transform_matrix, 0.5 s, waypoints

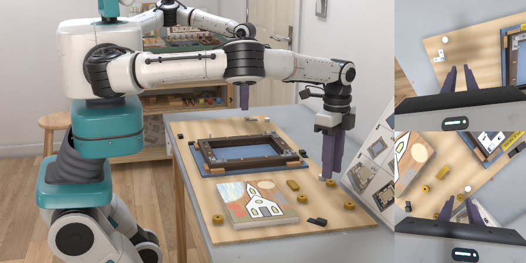R 594 -288 835, 0 0 -100, 82 57 0, 38. L 527 239 868, -1 0 -100, -14 -99 0, 24. Base. Camera 18 -1316 1350, 20 92 -33, 98 -22 -3
right matrix: -0.567 0.824 -0.002 0.594 0.824 0.567 -0.001 -0.288 0.000 -0.002 -1.000 0.835; gripper: 0.038
left matrix: 0.990 -0.142 -0.007 0.527 -0.142 -0.990 -0.004 0.239 -0.006 0.005 -1.000 0.868; gripper: 0.024
base: 0.000 0.000 0.000

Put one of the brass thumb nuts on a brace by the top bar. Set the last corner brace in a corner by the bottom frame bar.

right matrix: -0.567 0.824 -0.002 0.594 0.824 0.567 -0.001 -0.288 0.000 -0.003 -1.000 0.835
left matrix: 0.988 -0.156 -0.001 0.563 -0.156 -0.988 0.000 0.301 -0.001 0.000 -1.000 0.840
